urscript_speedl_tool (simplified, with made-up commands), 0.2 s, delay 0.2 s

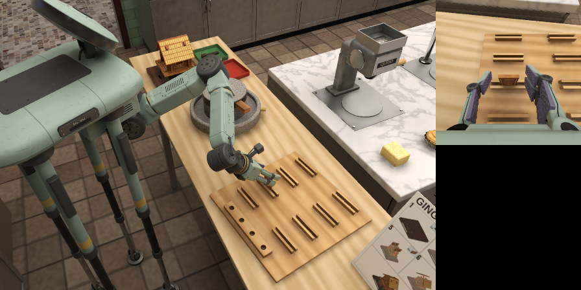R 126 943 842, 60 71 37, 52 0 -85, 66. Base. Camera 1045, -3 69 72, 100 5 0

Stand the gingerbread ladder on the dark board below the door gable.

speedl(in_tool([0.000, 0.000, 0.000, 0.00, 0.00, 0.00]), a=5)
rq_move(190)
set_base([0.000, 0.000, 0.00])
